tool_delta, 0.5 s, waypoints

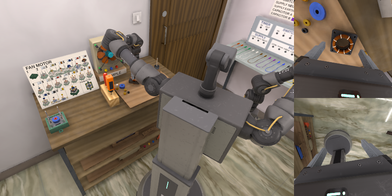R 581 848 727, 0 100 0, 81 0 -58, 110. L -74 852 1212, 1 100 0, 24 0 97, 106. Base. Camera 1762, 2 67 74, 100 -2 0

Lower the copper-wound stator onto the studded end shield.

R500500500 L500500551500501498500 B500500500
